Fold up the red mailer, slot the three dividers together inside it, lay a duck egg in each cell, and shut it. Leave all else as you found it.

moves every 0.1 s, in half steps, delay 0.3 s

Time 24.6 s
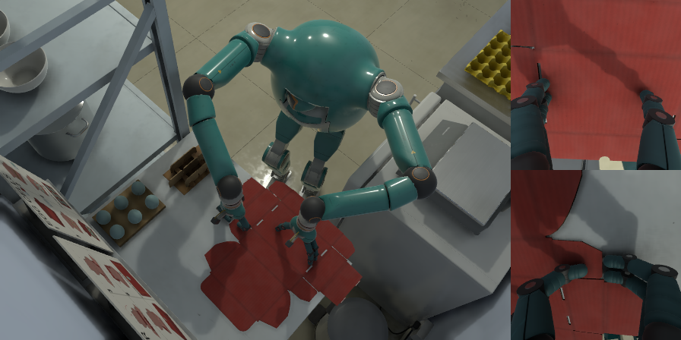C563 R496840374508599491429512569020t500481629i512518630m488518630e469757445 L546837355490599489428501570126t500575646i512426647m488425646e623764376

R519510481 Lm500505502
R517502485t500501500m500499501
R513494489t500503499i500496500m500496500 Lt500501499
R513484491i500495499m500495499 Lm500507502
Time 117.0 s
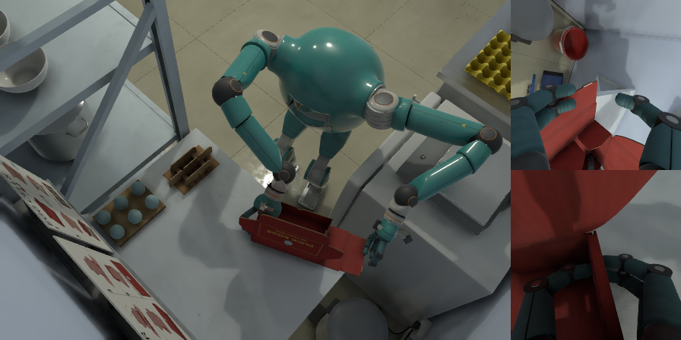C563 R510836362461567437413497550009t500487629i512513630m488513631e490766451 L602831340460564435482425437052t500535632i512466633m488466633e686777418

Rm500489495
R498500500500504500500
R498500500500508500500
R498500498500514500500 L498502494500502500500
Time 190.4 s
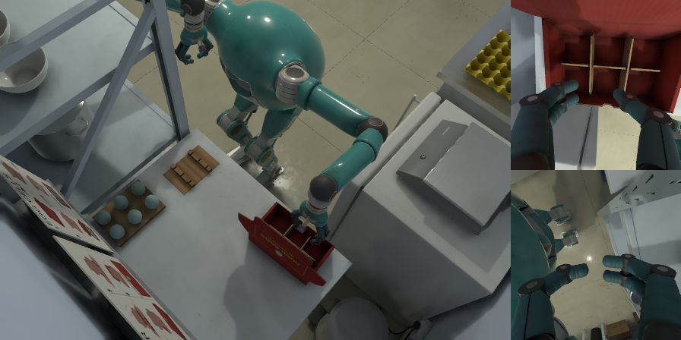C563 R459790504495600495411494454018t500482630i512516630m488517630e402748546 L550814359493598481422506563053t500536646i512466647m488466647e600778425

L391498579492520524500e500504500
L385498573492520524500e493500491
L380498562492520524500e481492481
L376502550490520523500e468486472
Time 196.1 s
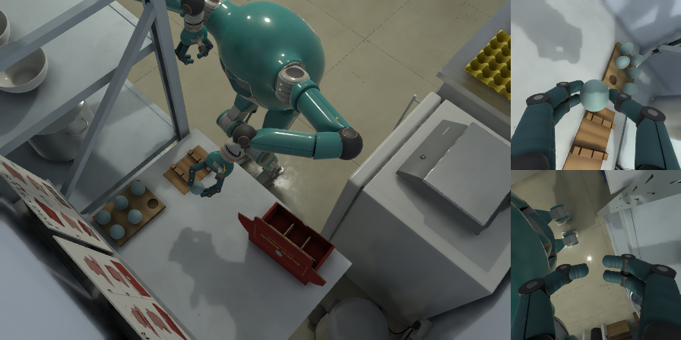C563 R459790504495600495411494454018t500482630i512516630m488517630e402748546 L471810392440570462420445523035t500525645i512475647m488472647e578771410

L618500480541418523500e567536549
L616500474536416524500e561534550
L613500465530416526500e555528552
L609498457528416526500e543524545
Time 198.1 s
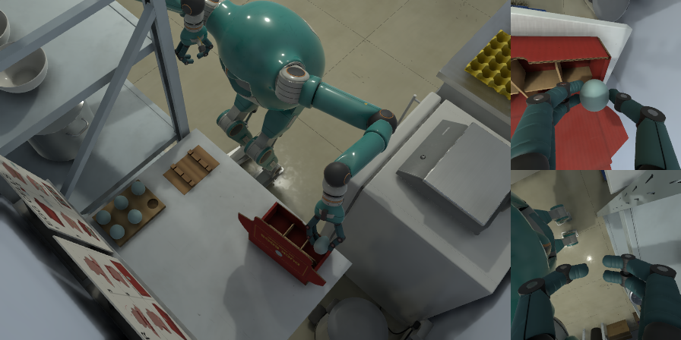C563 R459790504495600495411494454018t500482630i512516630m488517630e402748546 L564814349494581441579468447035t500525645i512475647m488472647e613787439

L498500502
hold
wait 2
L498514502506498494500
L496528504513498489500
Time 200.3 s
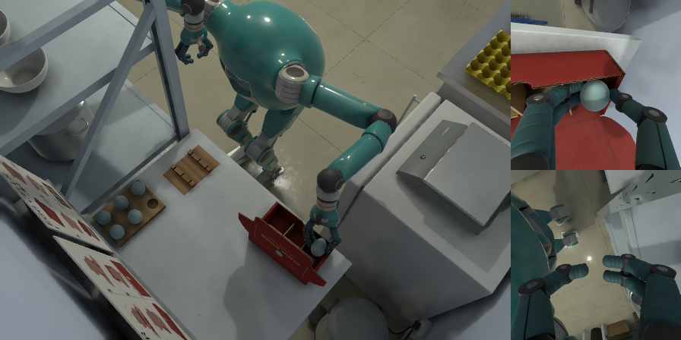C563 R459790504495600495411494454018t500482630i512516630m488517630e402748546 L563823350499584445577466446038t500527645i512474647m488471647e612785438

Lm500501500
hold
Lt500502501
hold
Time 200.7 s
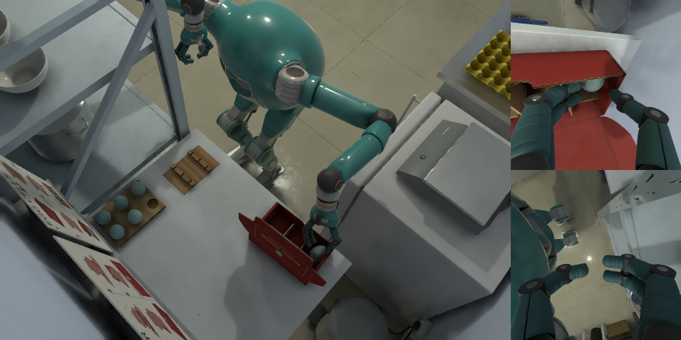C563 R459790504495600495411494454018t500482630i512516630m488517630e402748546 L563823350498584445577466446040t500528645i512472647m488469647e612785438

L502500500t500507501i500494500m500496500e498504498
L504482500t500511501i500492500m500494500e498508496
L499458508t500511501
L482442533t500504500
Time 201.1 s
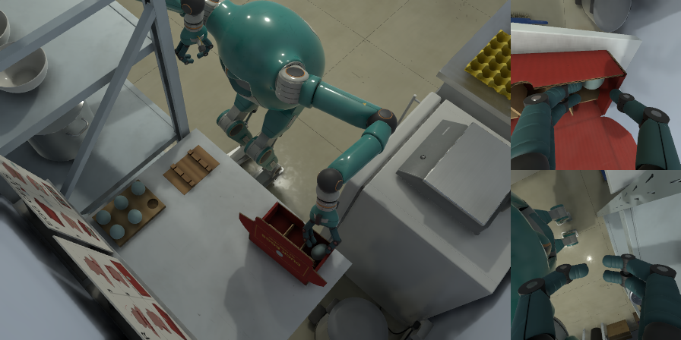C563 R459790504495600495411494454018t500482630i512516630m488517630e402748546 L563823350498584445577466446041t500529645i512472647m488470647e612785438

L458442559500508496500t500499500
L425460573499540486500e496498496
L399482577498572476500e493502489
L387494577494590470500e491498485
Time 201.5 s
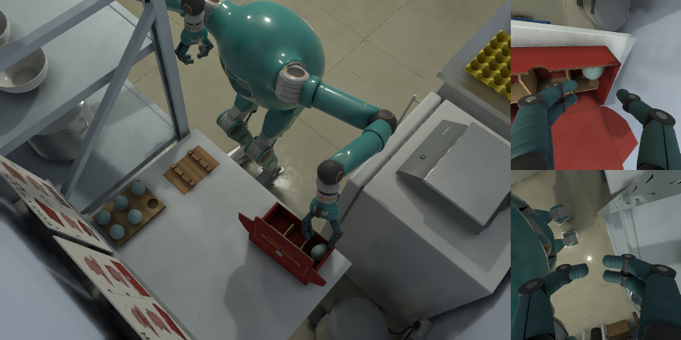C563 R460790504495600495411494454018t500482630i512516630m488517630e402748546 L560814354498584446577467446058t500539646i512465647m488464647e612785437

L385498577490596469500e487494481
L385498577486594471500e480494473
L383498572482594473500
L378498564478594472500
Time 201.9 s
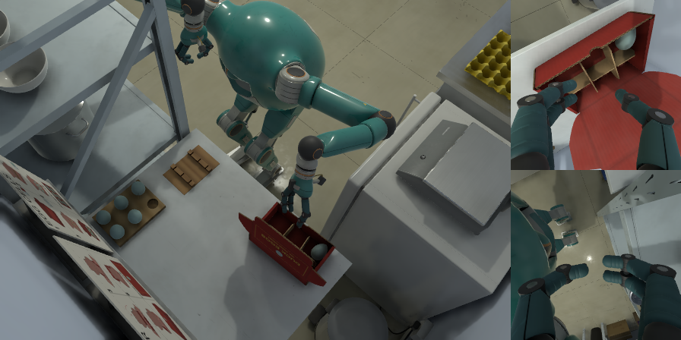C563 R459790504495600495411494454018t500482630i512516630m488517630e402748546 L539810371485584447531453417056t500537646i512465647m488464647e611785436

L374500554474592474500
L369500539470592476500
L366500525463590478500
L363502511459590479500
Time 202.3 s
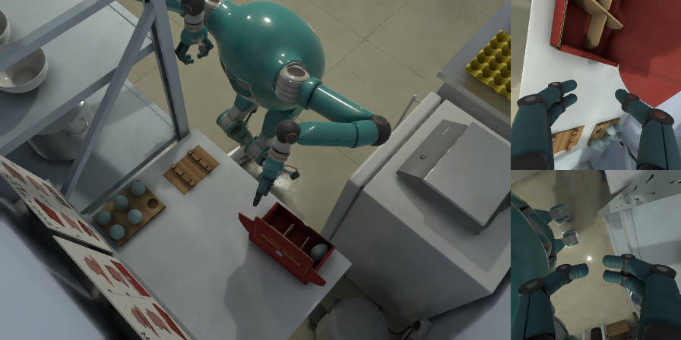C563 R460790504495600495411494454018t500482630i512516630m488517630e402748546 L512810386467581452462442428056t500537646i512465647m488464647e604781428

L364504497455588481500
L365504481451586483500
L368506469449584487500e412482462
L366506463445582488500
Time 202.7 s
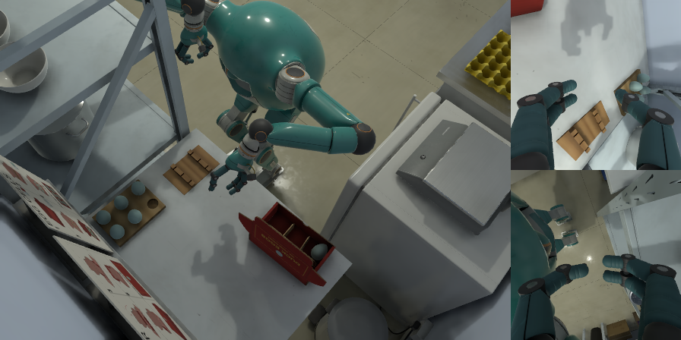C563 R459790504495600495411493454018t500482630i512516630m488517630e402748546 L482810391449576459421440487056t500537646i512465647m488464647e589774416

L366504461439578490500
L366508463434576492500
L366510461436572494500
L368518461446558496500e389508487
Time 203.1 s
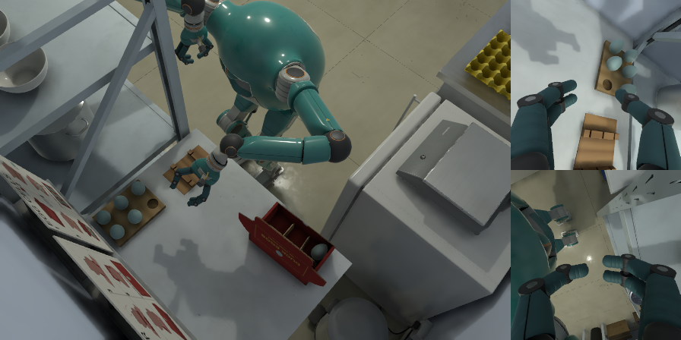C563 R460790504495600495411493454018t500482630i512516630m488517630e402748546 L453811386434568468429458557056t500537646i512465647m488464647e569770407

L380530464458540499500
L421542475476520500500
L465544484
L493526489
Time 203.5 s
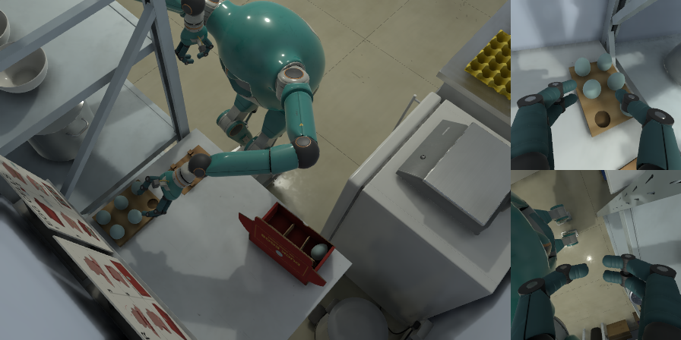C563 R459790504495600495411493454018t500482630i512516630m488517630e402748546 L423814379423559476467494594056t500537646i512465647m488464647e546771402

L500508494
hold
hold
hold
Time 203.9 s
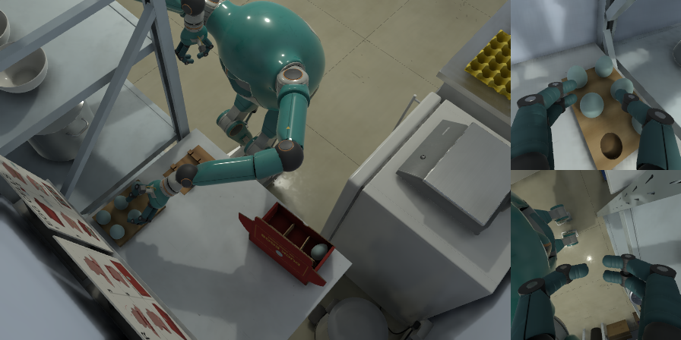C563 R460790504495600495411493454018t500482630i512516630m488517630e402748546 L416821377421557477472500596056t500537646i512465647m488464647e535775402

hold
hold
L502500498
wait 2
L500502500t500499500i500501500m500501500
L502514498t500494500i500505500m500506500
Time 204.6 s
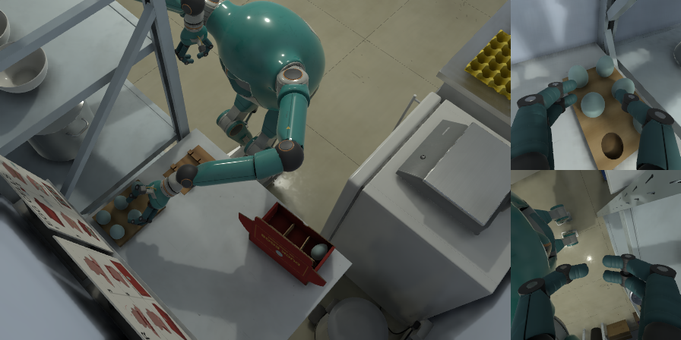C563 R459790504495600495411494454018t500482630i512516630m488517630e402748546 L416822376421557476471500596056t500537646i512465647m488464647e535775402

L504528496
L504538496t500494499i500505500m500506499
L502542498t500494499i500505500m500506499
L500532500t500494500i500505500m500506500
L500522500i500505500m500505500
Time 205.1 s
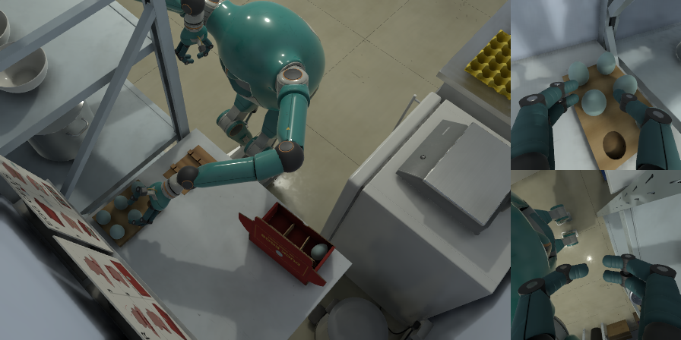C563 R459790504495600495411494454018t500482630i512516630m488517630e402748546 L417824376421557476471500596048t500533646i512468647m488468647e535776401

Lt500501500i500505500m500499500
Lt500501500i500505500
Li500505500
Lt500496499i500501499m500503499
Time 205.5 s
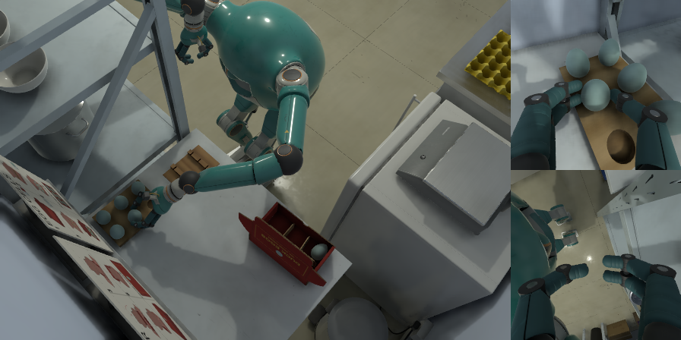C563 R459790504495600495411494454018t500482630i512516630m488517630e402748546 L417831376421557476471500596038t500528646i512473647m488473647e535779401

Lt500492498i500503499m500506499
Lt500488497i500506498m500508498
L500502500t500488497i500508498m500509498
L500502500t500490498m500508499
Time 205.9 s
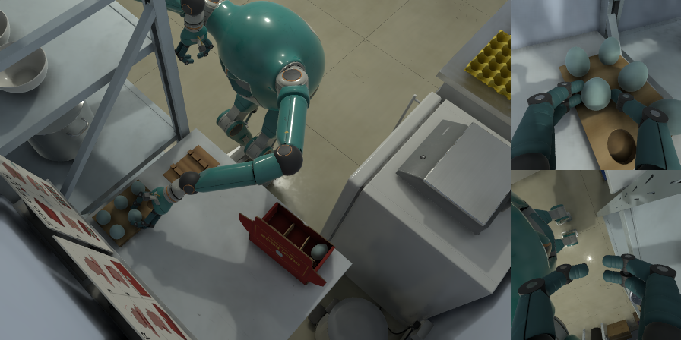C563 R460790504495600495411494454018t500482630i512516630m488517630e402748546 L417831376421557476471500596038t500529646i512476647m488472646e535779401

Lt500490497i500509498m500509498
L500498500
L500492500
L500478500t500491497i500507498m500507498e502482504
L502458500t500493498i500505499m500506499
L510432503506494502500
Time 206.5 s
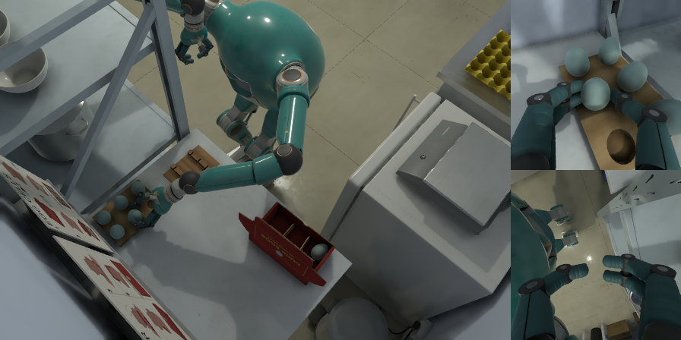C563 R459790504495600495411494454018t500482630i512516630m488517630e402748546 L417831376421557476471500596035t500527645i512476646m488473646e535779401

L526418508516486503500t500492498i500506498
L551428513538468506500t500491498i500507498m500507498
L575448519559450510500t500490497i500508498m500508498
L589472522567442512500t500489497
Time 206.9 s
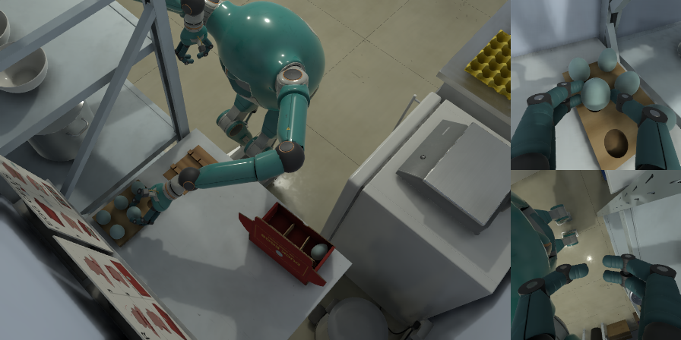C563 R459790504495600495411494454018t500482630i512516630m488517630e402748546 L418823376422557476470498595036t500527645i512476647m488473647e536775402

L595488524567438514500m500508498e581488511
L594496526565436514500e581494513
L596496526565436516500e581500517
L597498524565434516500e581504521
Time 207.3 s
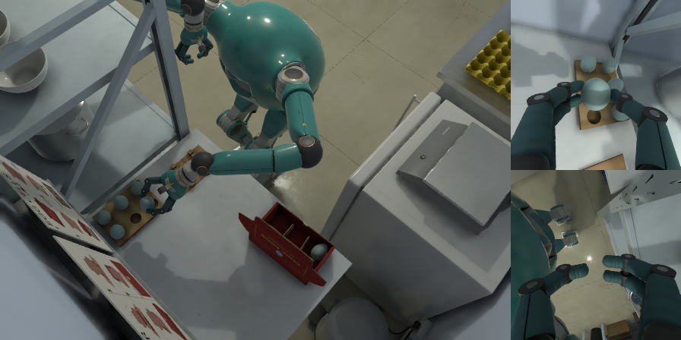C563 R459790504495600495411494454018t500482630i512516630m488517630e402748546 L433811380426562473443463573035t500527645i512476646m488473646e550771403

L597498524563432516500
L596496526561432516500
L597498524559432518500
L597498520557430520500
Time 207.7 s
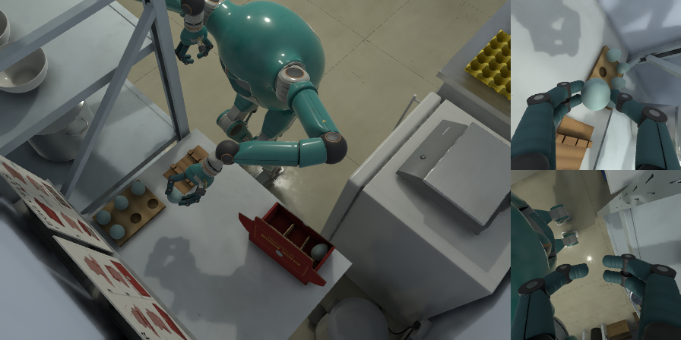C563 R459790504495600495411494454018t500482630i512516630m488517630e402748546 L454810385432567470427433514035t500527645i512476646m488473646e568770407

L597498516557428520500
L598498510555426520500
L598498502553426520500e565526546
L599498492551426519500e563530548
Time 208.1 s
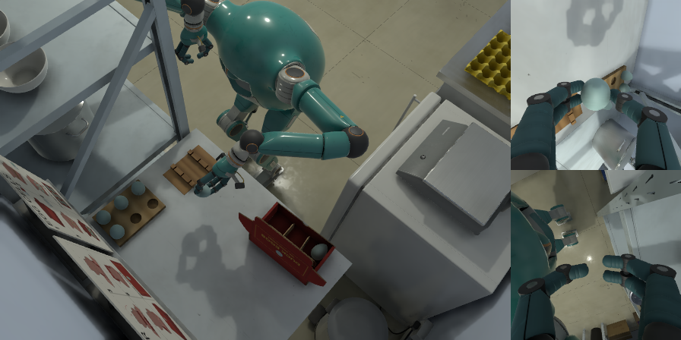C563 R459790504495600495411494454018t500482630i512516630m488517630e402748546 L475810390439572467447432449035t500527645i512476646m488473646e585773414

L597500484549426521500e555534548
L598500478549422521500
L596498474547422523500
L594498468543422523500
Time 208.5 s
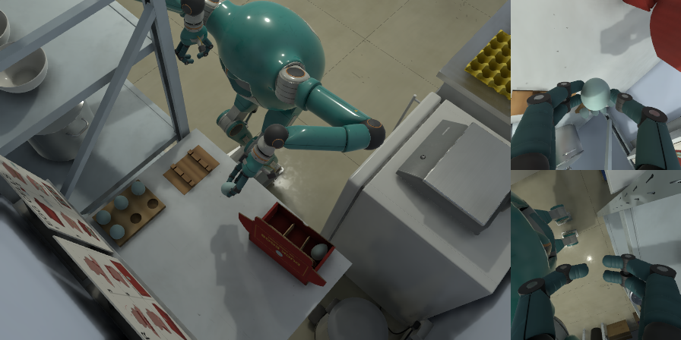C563 R459790504495600495411494454018t500482630i512516630m488517630e402748546 L496809391447577465497456410035t500527645i512476646m488473646e600779424

L595498462539424521500e531520540
L595504452527446516500e526520538
L592512444515470509500e522520534
L561524450506486502500
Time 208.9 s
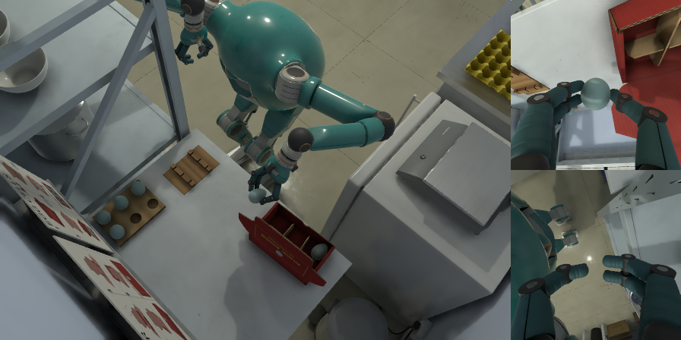C563 R459790504495600495411494454018t500482630i512516630m488517630e402748546 L518809385454581463554492416035t500527645i512476646m488473646e610784435

L522530463
L501522480
hold
Lt500493499i500506499m500506499
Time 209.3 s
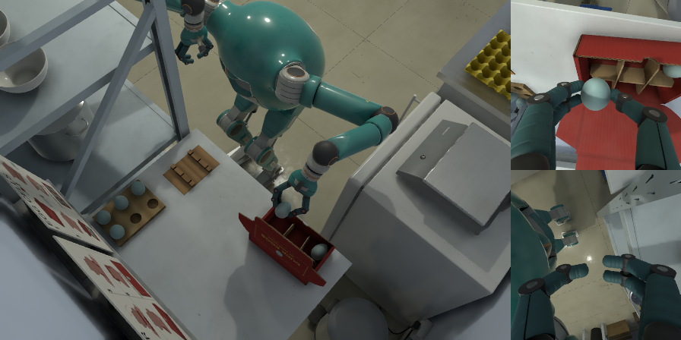C563 R460790504495600495411494454018t500482630i512516630m488517630e402748546 L536812374458583463575509435035t500527645i512476646m488473646e614788442

hold
hold
Li500505498
hold
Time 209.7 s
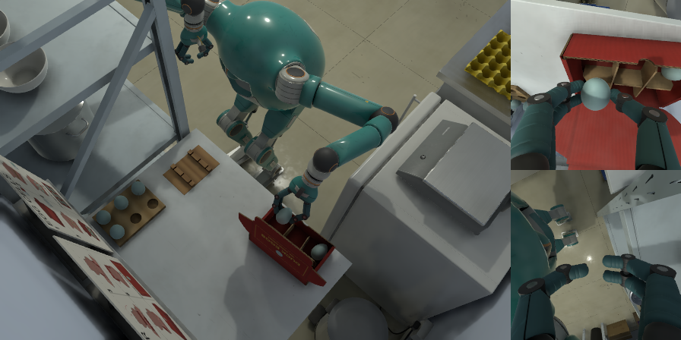C563 R459790504495600495411494454018t500482630i512516630m488517630e402748546 L536815372459583462576508435036t500527645i512476647m488473646e614787441

L498500502
hold
hold
hold
